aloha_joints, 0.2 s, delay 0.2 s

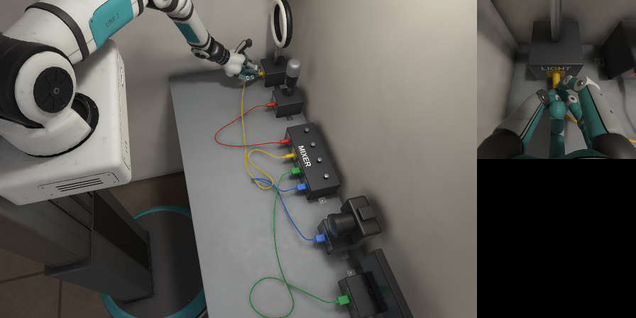R joints -56 90 62 86 -38 105, 562 481 48, 73 0 -68, -55 -59 -59, 15, tips 0 17 123, 18 -6 146, 5 6 147, 13 -17 91, -6 -1 146. Torso joints 956. Base. Camera 300 -390 936, 11 49 -87, 97 -23 0
[-0.985, 1.578, 1.080, 1.502, -0.658, 1.827, 0.09, 0.000, 0.017, 0.123, 0.018, -0.006, 0.146, 0.005, 0.006, 0.147, 0.013, -0.017, 0.091, -0.006, -0.001, 0.146, 0.956, 0.000, 0.000, 0.000]

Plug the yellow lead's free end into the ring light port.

[-0.985, 1.578, 1.079, 1.506, -0.658, 1.823, 0.07, 0.000, 0.019, 0.121, 0.018, -0.006, 0.147, 0.000, 0.001, 0.141, 0.013, -0.017, 0.093, -0.014, 0.004, 0.147, 0.955, 0.000, 0.000, 0.000]
